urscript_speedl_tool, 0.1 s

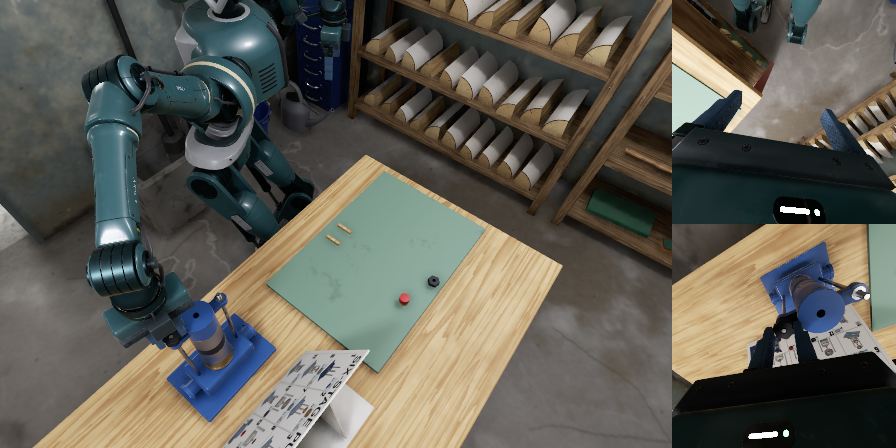R -262 670 276, 0 100 0, 77 0 64, 27. L 6 665 1083, 0 100 0, 16 0 99, 110. Base. Camera 937, 2 79 61, 100 -2 0

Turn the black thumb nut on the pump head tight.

speedl(in_tool([0.000, 0.000, 0.000, 0.00, 0.00, 0.57]), a=5) # right
rq_move(216) # right
speedl(in_tool([0.000, 0.000, 0.000, 0.00, 0.00, 0.00]), a=5) # left
rq_move(0) # left
set_base([0.000, 0.000, 0.00])
